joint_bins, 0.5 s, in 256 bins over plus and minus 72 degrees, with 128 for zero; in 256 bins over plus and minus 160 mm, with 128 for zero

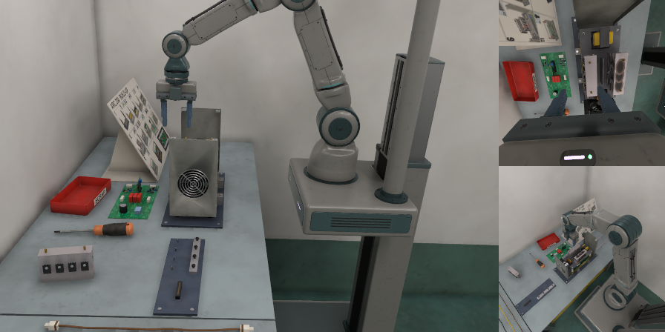R joints 5 18 1 105 -1 57 86, 527 -35 246, 0 0 -100, -100 0 0, 58. Torso joints 505. Base. Camera 388 1250 639, -6 -92 -38, -100 4 6

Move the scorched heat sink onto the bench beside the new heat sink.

130 112 127 149 129 123 124 135 128 128 128 128
